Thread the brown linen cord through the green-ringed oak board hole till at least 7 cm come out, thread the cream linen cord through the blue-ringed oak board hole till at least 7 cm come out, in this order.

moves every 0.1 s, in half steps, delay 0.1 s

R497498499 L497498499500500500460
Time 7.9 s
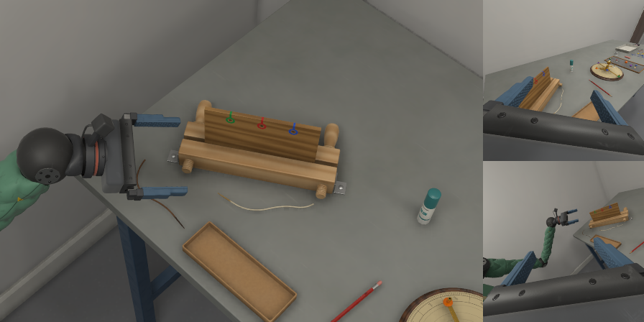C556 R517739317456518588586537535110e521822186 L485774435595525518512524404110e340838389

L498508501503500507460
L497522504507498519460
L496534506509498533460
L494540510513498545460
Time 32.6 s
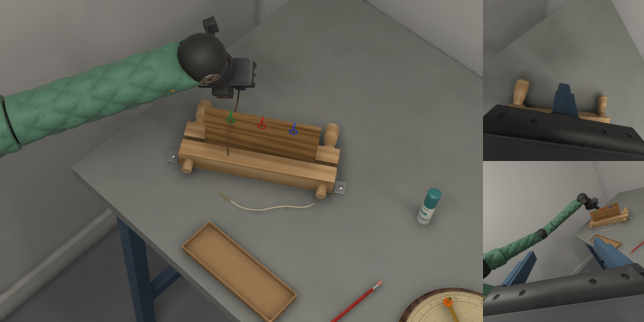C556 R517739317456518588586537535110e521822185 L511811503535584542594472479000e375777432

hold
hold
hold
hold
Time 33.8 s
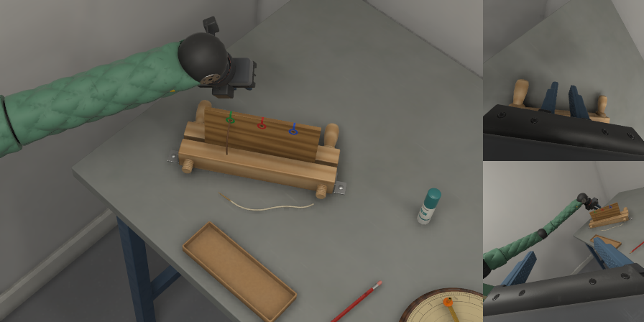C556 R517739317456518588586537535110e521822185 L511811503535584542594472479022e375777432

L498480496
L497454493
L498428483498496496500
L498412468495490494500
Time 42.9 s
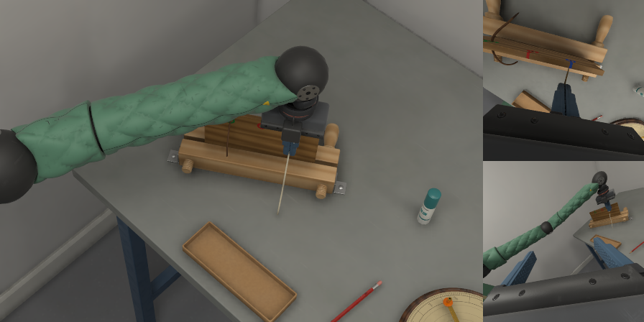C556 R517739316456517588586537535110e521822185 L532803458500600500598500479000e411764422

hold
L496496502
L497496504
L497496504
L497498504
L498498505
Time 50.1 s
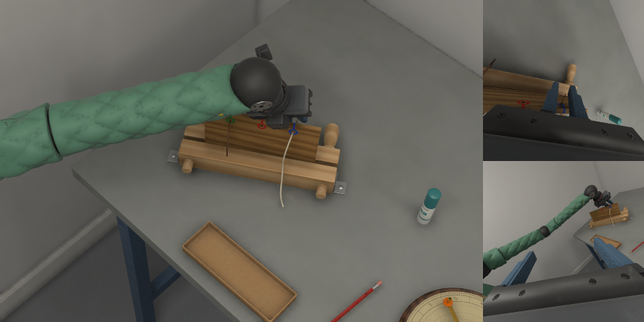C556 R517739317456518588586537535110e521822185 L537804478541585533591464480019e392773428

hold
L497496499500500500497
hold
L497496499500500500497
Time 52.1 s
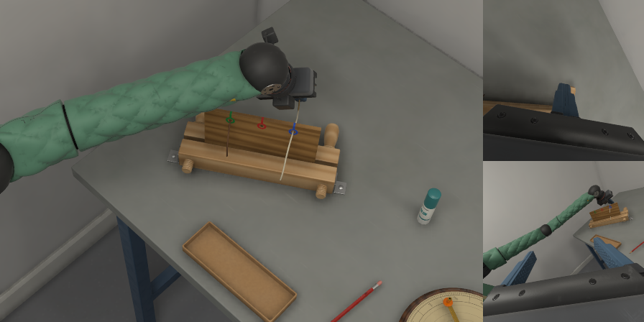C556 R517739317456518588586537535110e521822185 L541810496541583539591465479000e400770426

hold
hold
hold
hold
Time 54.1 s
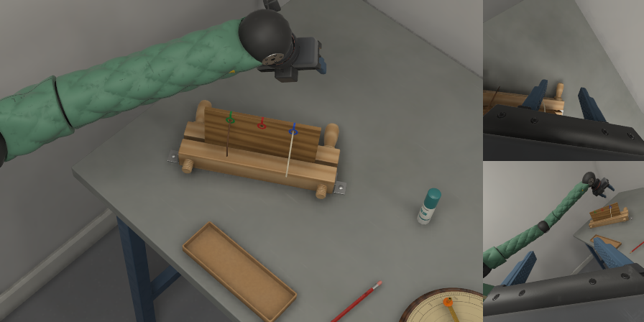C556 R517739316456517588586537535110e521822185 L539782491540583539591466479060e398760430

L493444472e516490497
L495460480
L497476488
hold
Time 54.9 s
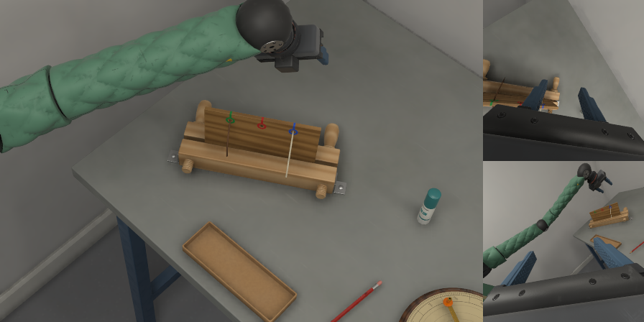C556 R517739317456518588586537535110e521822185 L539773487541583538591465479060e398757430

hold
hold
hold
hold
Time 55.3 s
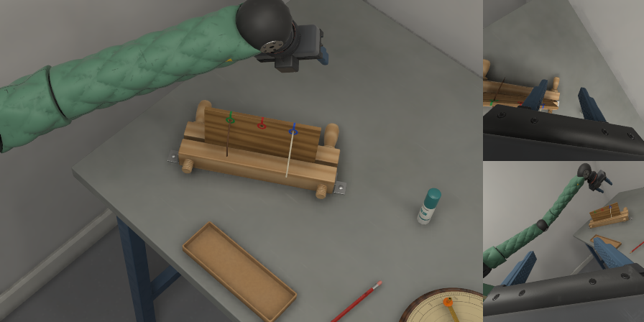C556 R517739317456518588586537535110e521822185 L539773487541583538591465479060e398757430

done
